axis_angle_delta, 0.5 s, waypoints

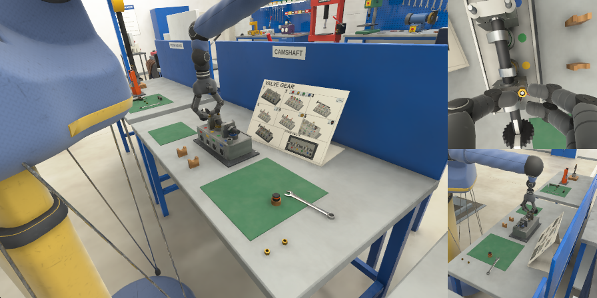R 639 -74 149, 1 0 -100, -75 66 -1, 11, tips 0 -18 159, 15 17 160, -15 16 160. Camera -250 -681 539, 75 46 -47, 48 -87 -10

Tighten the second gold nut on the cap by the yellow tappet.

position: -0.7 0.0 0.1; rotation: 0.00 0.01 1.00 55.8; gripper: 1.2; thumb: 0.0 0.0 0.0; index: 0.0 0.0 0.1; middle: 0.0 0.0 0.0
